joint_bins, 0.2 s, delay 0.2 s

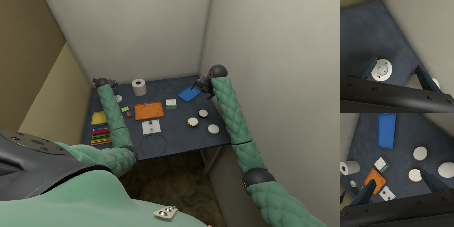R joints 37 -1 -37 87 29 -93 46, 824 171 249, 21 35 -91, 1 -93 -36, 110. L joints 22 9 49 84 0 -63 25, 721 827 115, 54 41 -74, 84 -31 44, 96. Torso joints 915. Camera 134 40 870, 57 28 -77, 44 -90 0

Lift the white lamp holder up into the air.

128 128 128 128 128 128 128 255 126 129 122 125 120 125 107 223 129
